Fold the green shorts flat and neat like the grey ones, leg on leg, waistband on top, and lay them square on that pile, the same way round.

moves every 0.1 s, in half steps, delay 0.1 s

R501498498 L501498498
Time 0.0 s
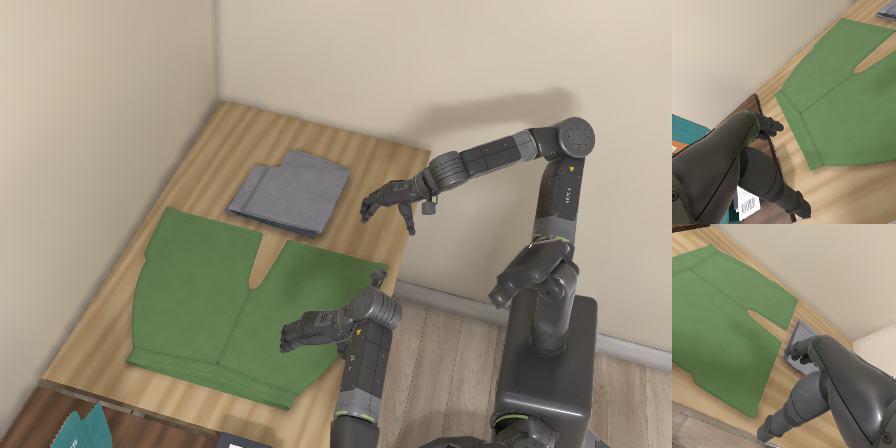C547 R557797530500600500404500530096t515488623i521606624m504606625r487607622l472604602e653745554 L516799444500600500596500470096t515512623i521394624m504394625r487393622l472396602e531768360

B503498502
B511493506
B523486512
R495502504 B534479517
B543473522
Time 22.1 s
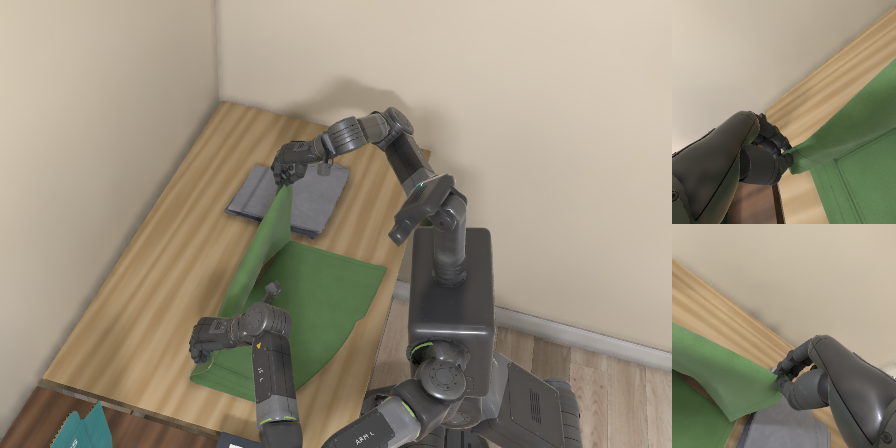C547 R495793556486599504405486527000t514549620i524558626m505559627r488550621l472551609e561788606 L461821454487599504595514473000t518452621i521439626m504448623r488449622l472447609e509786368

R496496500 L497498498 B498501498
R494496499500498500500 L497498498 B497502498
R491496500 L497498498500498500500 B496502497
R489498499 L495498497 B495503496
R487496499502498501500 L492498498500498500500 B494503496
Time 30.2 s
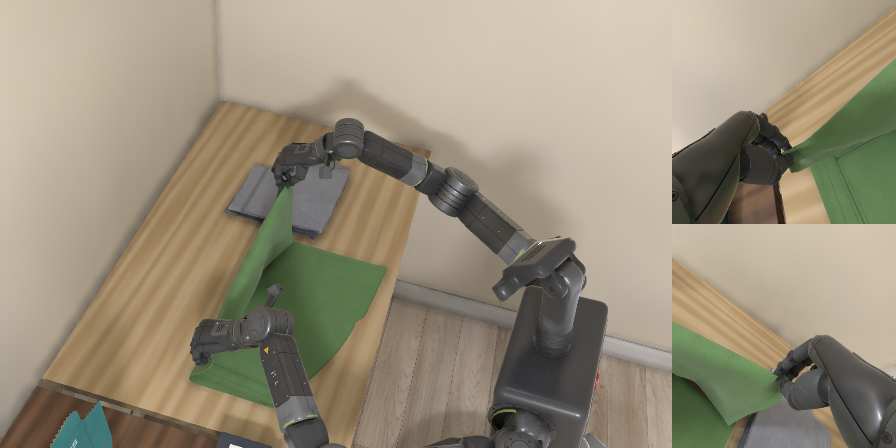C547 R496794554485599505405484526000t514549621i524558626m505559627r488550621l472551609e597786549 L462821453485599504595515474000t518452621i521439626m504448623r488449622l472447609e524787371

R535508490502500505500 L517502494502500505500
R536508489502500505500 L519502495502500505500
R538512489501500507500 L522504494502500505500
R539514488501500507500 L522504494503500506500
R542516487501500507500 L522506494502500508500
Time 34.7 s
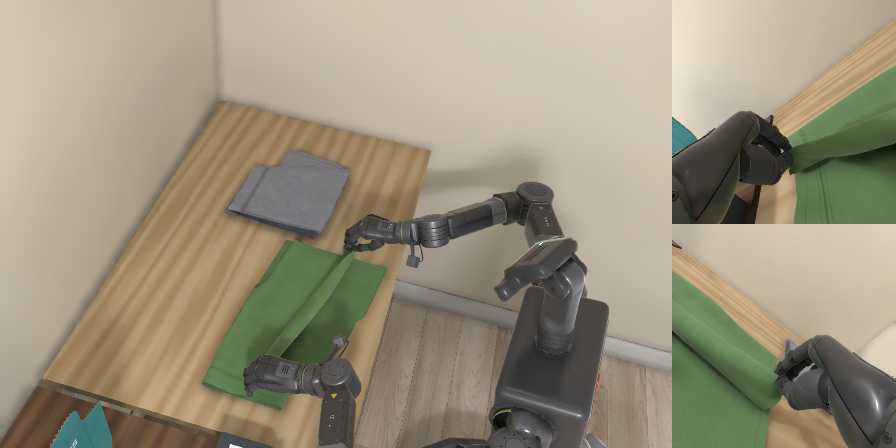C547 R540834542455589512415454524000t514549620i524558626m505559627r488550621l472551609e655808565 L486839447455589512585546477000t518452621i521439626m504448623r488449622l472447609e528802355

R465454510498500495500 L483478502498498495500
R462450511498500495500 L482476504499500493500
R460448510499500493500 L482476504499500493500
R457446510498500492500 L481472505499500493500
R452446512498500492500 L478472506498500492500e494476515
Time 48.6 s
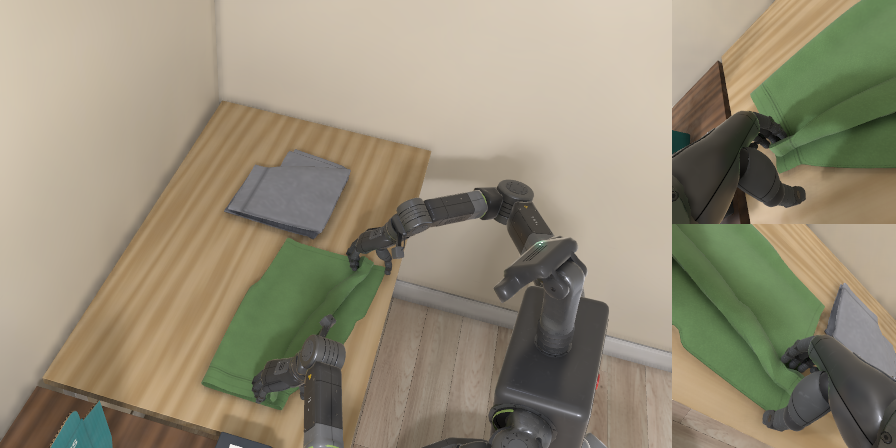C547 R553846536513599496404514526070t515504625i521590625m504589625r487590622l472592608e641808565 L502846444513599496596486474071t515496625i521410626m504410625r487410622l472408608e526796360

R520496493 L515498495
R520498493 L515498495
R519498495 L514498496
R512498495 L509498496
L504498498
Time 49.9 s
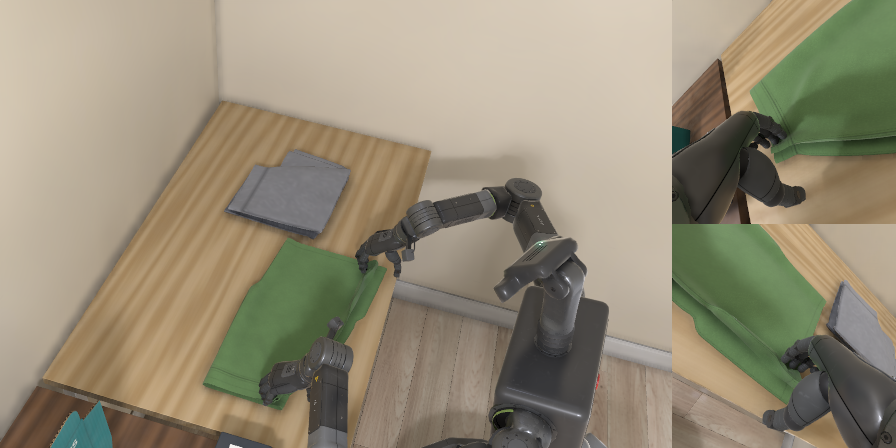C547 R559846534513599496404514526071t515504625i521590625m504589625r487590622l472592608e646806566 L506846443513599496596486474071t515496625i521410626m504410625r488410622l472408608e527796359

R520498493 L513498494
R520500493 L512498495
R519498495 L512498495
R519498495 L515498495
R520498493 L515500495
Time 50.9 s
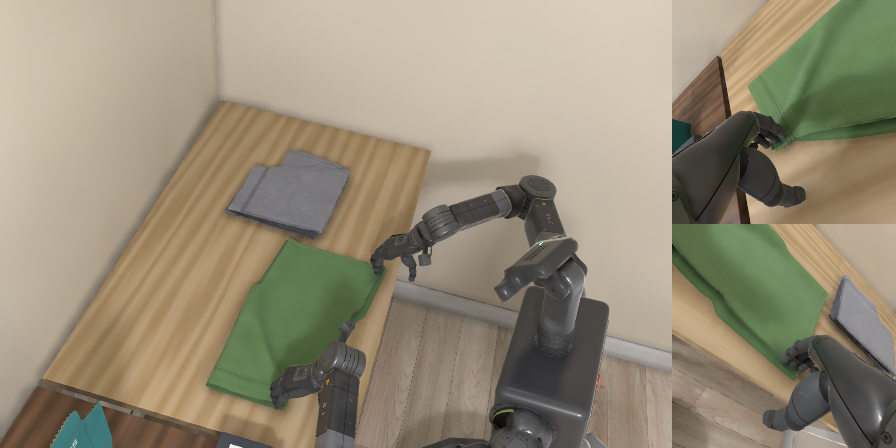C547 R569846532513599496404514526071t515504625i521590625m504589625r487590622l472592608e654804566 L512846441513599496596486474071t515496625i521410626m504410625r488410622l472408608e527796357

R520500493 L513500494
R520498493 L512500495
R517498494 L513498494
R515492495 L512492495
R512486495 L510486494
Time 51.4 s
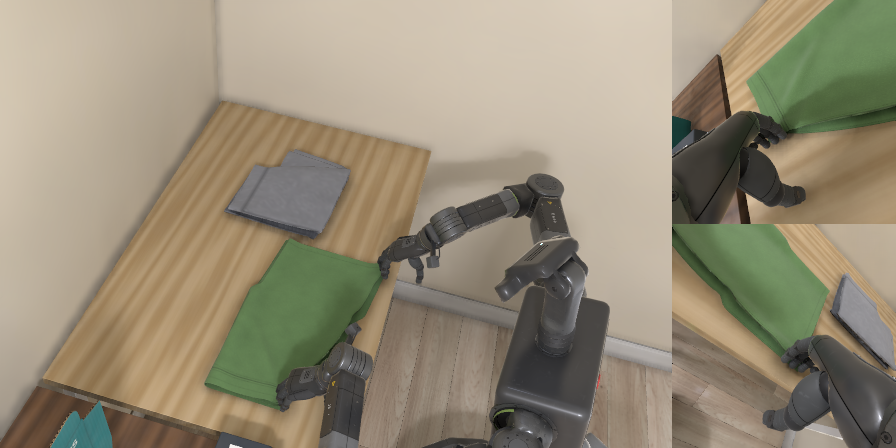C547 R573846531513599496404514526070t515504625i521590625m504589625r487590622l472592608e658802566 L515846440513599496596486474071t515496625i521410626m504410625r488410622l472408608e528796356

R508474498 L508476493
R504466498 L504468489
R498458499 L499458486
R496456500 L496456482
R496468500 L498468487
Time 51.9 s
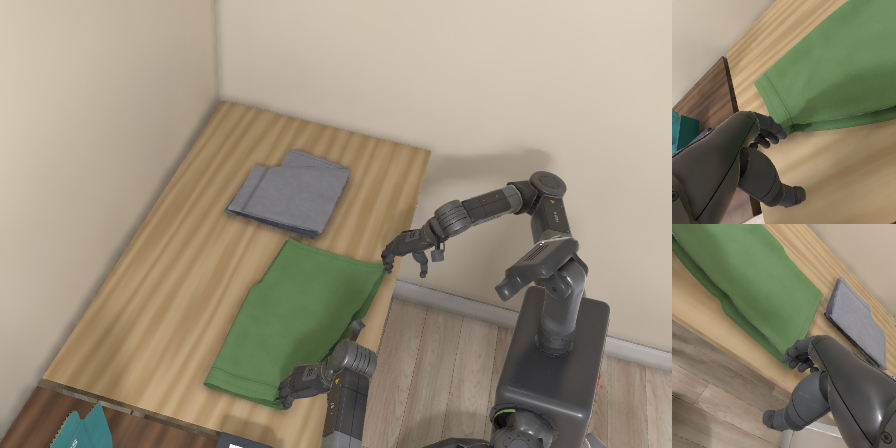C547 R574838530513599496404514526071t515504625i521590625m504589625r487590622l472592608e658800566 L516838438513599496596486474071t515496625i521410626m504410625r488410622l472408608e528792353

hold
L501496498
hold
hold
B500501496
B502505486
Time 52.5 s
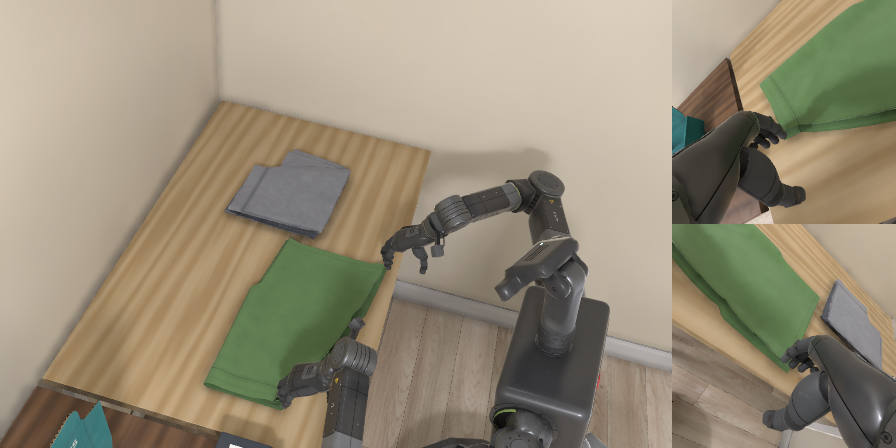C547 R574836531513599496404514526071t515504625i521590625m504589625r487590622l472592608e658800566 L516836437513599496596486474071t515496625i521410626m504410625r488410622l472408608e528792353

B505511471
B508516456
B510521443
B511524434
B512525429
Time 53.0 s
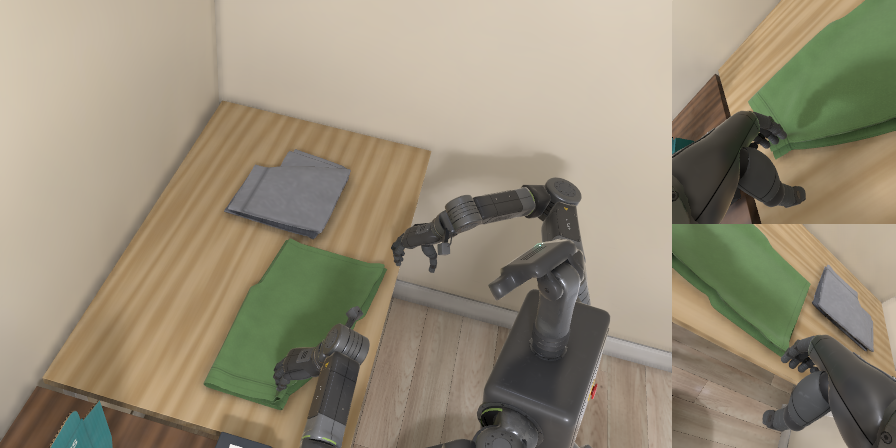C547 R581836534513599494408514537071t515504625i521590625m504589625r487590622l472592608e669800559 L513836448513599495592486463071t515496625i521410626m504410625r488410622l472408608e515792363

B513525428
R503498499 B512525430
B511523437
B509519447
B507514459
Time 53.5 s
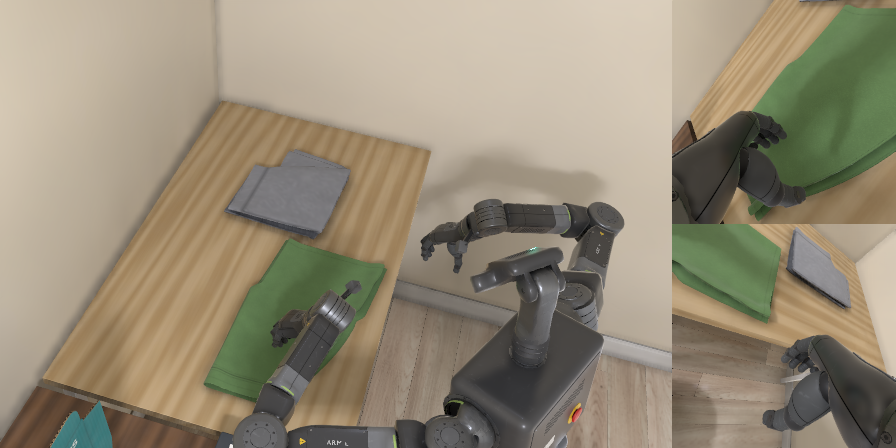C547 R599836536511599491421514560071t515504625i521590625m504589625r487590622l472592608e690800539 L510836471511599491579486440071t515496625i521410626m504410625r488410622l472408608e491792389

B504510472
hold
hold
hold
hold
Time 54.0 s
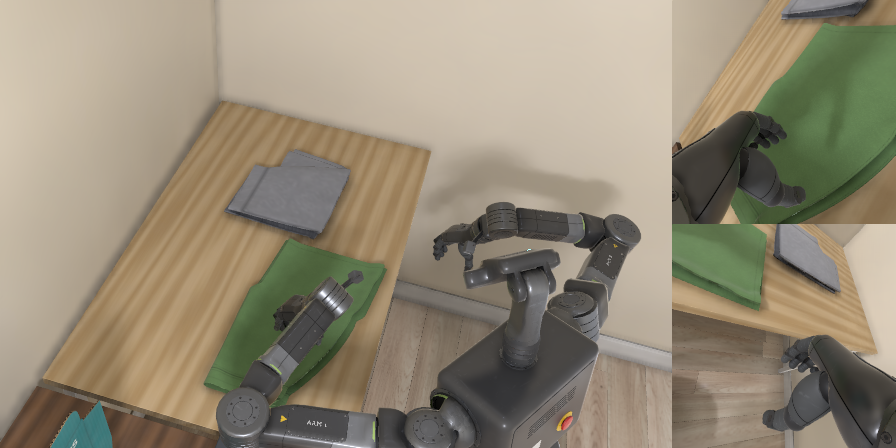C547 R605836536510599491426514566071t515504625i521590625m504589625r487590622l472592608e696800531 L511836479510599491574486434071t515496625i521410626m504410625r488410622l472408608e484792398

hold
hold
hold
hold
R495494497500494500500t500505500i500494500m500494500r500494500l500493501 L498494508500504500500t500496500i500504500m500506500r500505500l500506501
R486492497502486501500t500510500i500488500m500489500r500489500l500487501 L496492519502508501500t500490500i500510500m500511500r500511500l500511501
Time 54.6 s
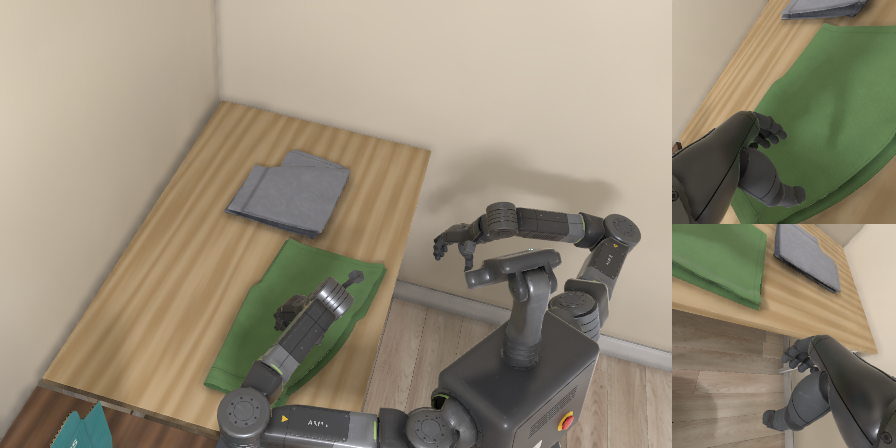C547 R605836536510599490426514566071t515504625i521590625m504589625r487590622l472592608e696800531 L511836479510599491574486434071t515496625i521410626m504410625r488410622l472408608e484792398

R479490497501480503500t500511500i500488500m500488500r500488500l500492500 L493490528502510501500t500489500i500511500m500512500r500512500l500511500
R477490496501478503500t500509500i500495500m500495500r500495500l500497500 L494490531502512501500t500491500i500505500m500505500r500505500
R477488496499478502500t500503500i500497500m500497500r500496500l500499500 L495490534502514501500t500497500i500505500m500504500r500504500l500500499
R477490496500476500500t500498500i500499500m500499500r500498500 L495490534502514501500t500497500l500500499
R474490497501474503500t501504500i500496500m500497500 L494490538502514501500l500501500
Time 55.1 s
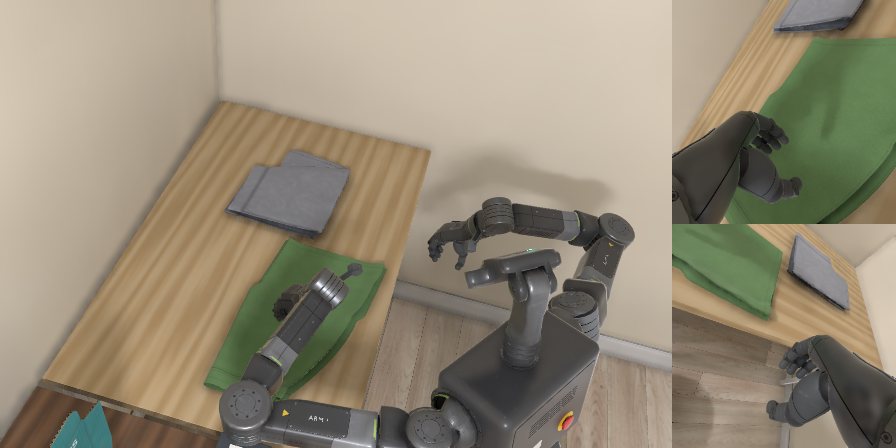C547 R600834536510599492417513553046t515517625i521578625m504578625r487578622l472580609e692801533 L509834486509599490567487427048t515484625i521421626m504422625r488421622l472421609e485791402

R472490496501472503500t500502500i500499500m500499500 L492490539503516502500t501489498i500506499m500504499l500501500
R471490495501470503500t500506499i500497500m500498500 L493490540503516502500t500499500i501500500m500500501
R471490495501470503500t500499500i500501500m500501500 L493492540503516502500t500502500i500499500m500499500
R470490497501468503500 L491492543502518501500
R470492497501468503500t500498500m500501500 L491492543502518501500i500499500
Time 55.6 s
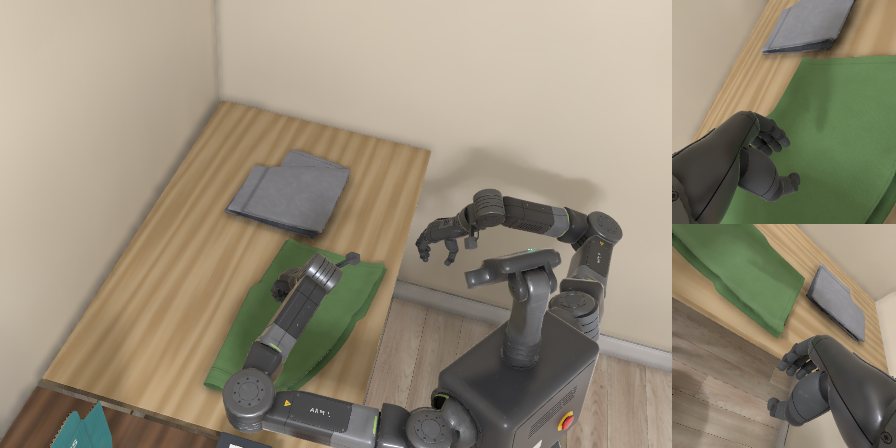C547 R593832536510599495406511531040t515520624i521574625m504575625r487577622l472579609e686803536 L508832497506599491557489418041t515480624i521425625m504424625r488423622l472422609e486791408

R468492496501466503500 L493492544504520500500e508494527
R468494496501466503500 L493494544504520500500
R467494497501464503500 L493494544503520502500
R467496497501464503500 L493494544503520502500
R468494496502464504500 L496496544503520502500
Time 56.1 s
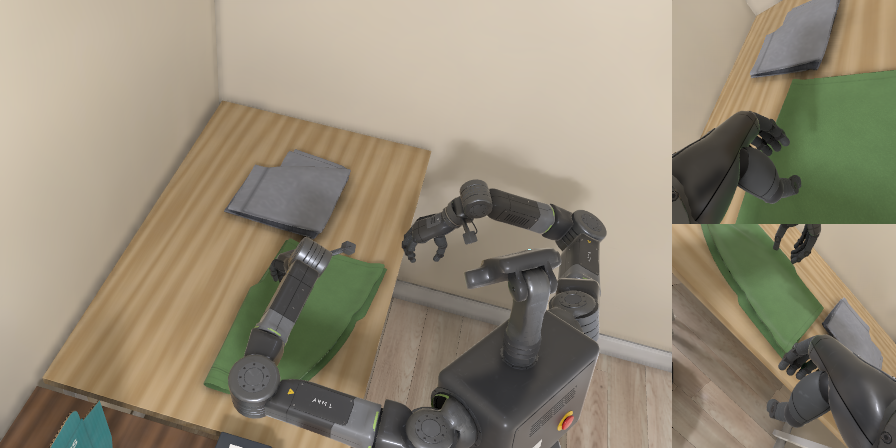C547 R584831535509600499400509501044t515518624i521576625m504576625r487577622l472579609e678806539 L505831509504600492542491410043t515482624i521424625m504424625r488423622l472422609e488791416

R468496496502464504500 L494496543503520502500
R468496496501464503500 L496496544503520502500
R468498496499462502500 L496498544504520500500
R470500497499464502500 L497500542503520499500
R469502498498464503500 L496500539503520499500
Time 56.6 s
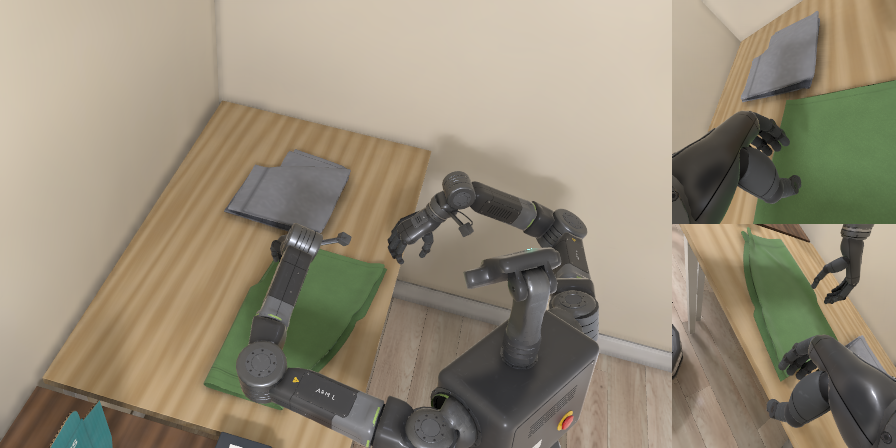C547 R576831535507600502405507469044t515518624i521576625m504576625r487577622l472579609e667808541 L504831521502600493525493403043t515482624i521424625m504424625r488423622l472422609e491792424

R469502498498464503500e453502506 L496502539504520500500
R471504498499464502500 L494504538504520500500
R471504498499464502500 L495506536504520500500
R471508498499464502500 L498506536504518500500
R471508498499466502500 L499510534503518502500
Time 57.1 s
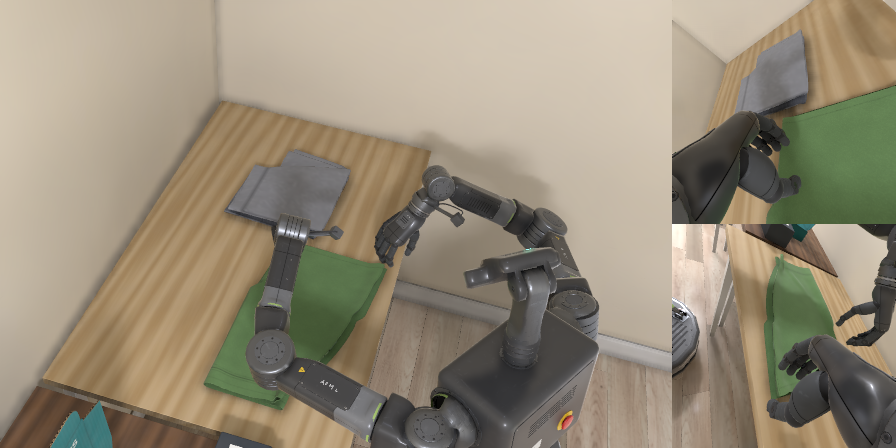C547 R568832535504600502420504440044t515518624i521576625m504576625r487577622l472579609e655809542 L503832531501600495507495400043t515482624i521424625m504424625r488423622l472422609e495794432

R474508497499466502500 L499508534502518501500
R476508498499468502500 L498508531503516499500
R476510498499468502500 L499508530503516499500
R478512499499470502500 L499512527504516500500
R479510497499472502500 L499512527503516502500
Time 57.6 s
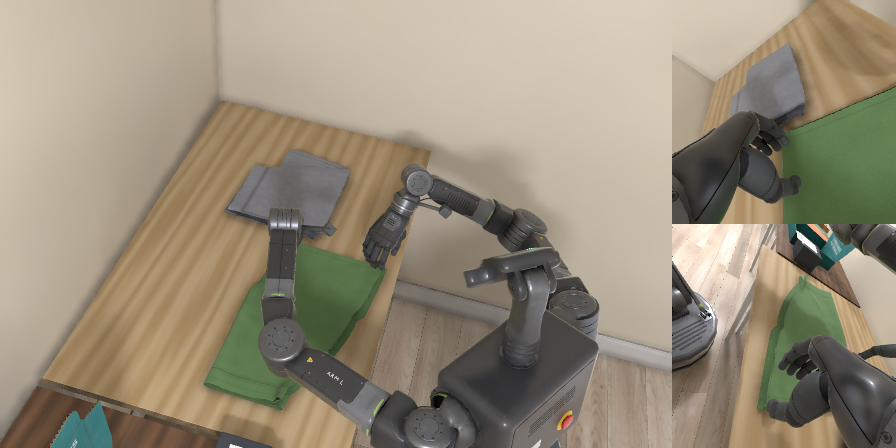C547 R561835535502600502441502419044t515518624i521576625m504576625r487577622l472579609e643810541 L502835540501600497492497400043t515482624i521424625m504424625r488423622l472422609e501796440

R480510498499474502500 L500510525502514501500
R480510498499474502500 L501508523502514501500
R484510500499476502500 L501510519503512499500
R485510498500478500500 L499510518503512499500
R488508498500480500500 L498508515502510501500
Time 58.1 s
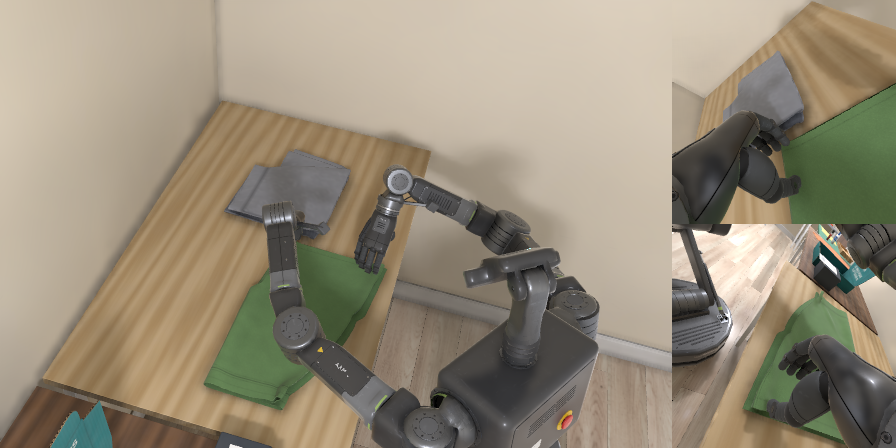C547 R556838535500600500462500408044t515518624i521576625m504576625r487577622l472579609e633810540 L502838547500600499479499402043t515482624i521424625m504424625r488423622l472422609e509797449

R488506498499484502500 L502506513502508501500
R492502498500490500500 L502502504502506501500
L503500499
R502498497
hold
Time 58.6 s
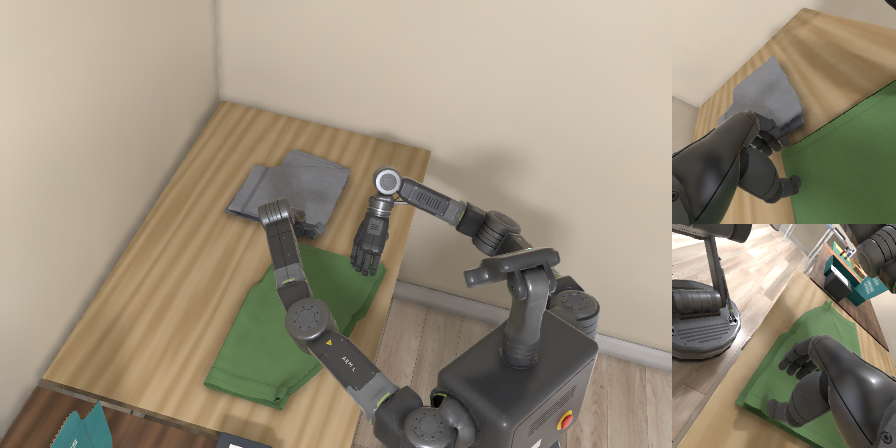C547 R553840535500600500473500404044t515518624i521576625m504576625r487577622l472579609e627810538 L502840551500600500472500404043t515482624i521424625m504424625r488423622l472422609e514796454

hold
hold
hold
L501496494
hold
hold
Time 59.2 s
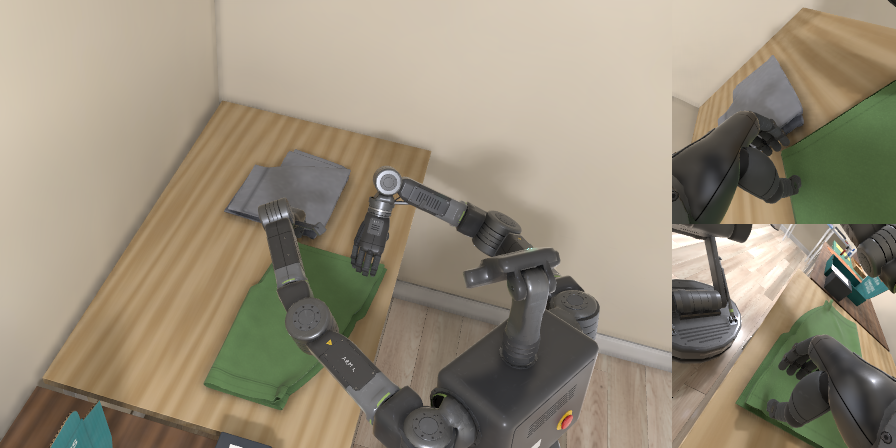C547 R554840535500600500473500404044t515518624i521576625m504576625r487577622l472579609e627810538 L502840550500600500472500404043t515482624i521424625m504424625r488423622l472422609e514796454

hold
R499498497 L502500497
R499506497 L501506494
R499514497 L501514494
R499520497 L499518493
R498522496 L501520494
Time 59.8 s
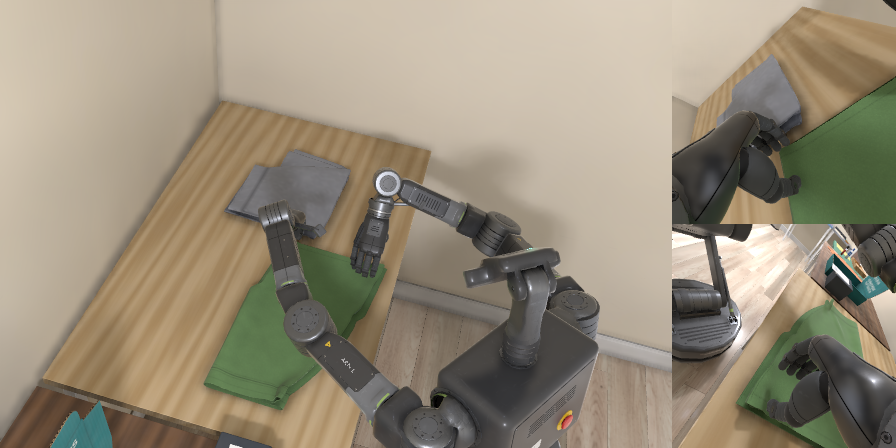C547 R554842535500600500473500404044t515518624i521576625m504576625r487577622l472579609e627811538 L502842550500600500472500404043t515482624i521424625m504424625r488423622l472422609e513797453

R498522496 L501520494
R499518497501500503500 L501518494500498500500
R501512498 L500512496
R501508498 L502508497
R499506497 L502506497
